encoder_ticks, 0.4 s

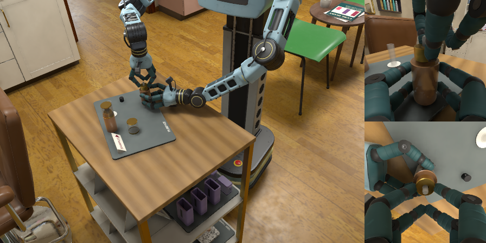R joints 50 33 -58 95 59 -103 107, 469 -162 884, -6 -5 -100, 55 -83 1, 23, tips 19 -19 130, 19 20 131, -19 6 126, -19 -6 126. L joints 48 12 -100 61 -136 -29 -78, 484 -147 829, 35 -93 -9, -93 -35 0, 35, tips 19 25 131, 19 -26 131, -19 -25 131, -19 25 131. Torso joints 729. Base. Camera 1267 643 1647, -59 -46 -66, -58 81 -5
2618,2425,1387,3128,2715,874,3260,23,19,-19,130,19,20,131,-19,6,126,-19,-6,126,2590,2183,913,2737,497,1715,1158,35,19,25,131,19,-26,131,-19,-25,131,-19,25,131,729,0,0,2048

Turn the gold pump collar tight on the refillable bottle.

2541,2372,1497,3124,2665,844,3889,8,18,-4,125,18,-4,121,-19,-2,122,-19,2,122,2590,2182,914,2738,497,1717,1155,20,19,5,124,19,7,116,-19,7,116,-19,-6,117,729,0,0,2048
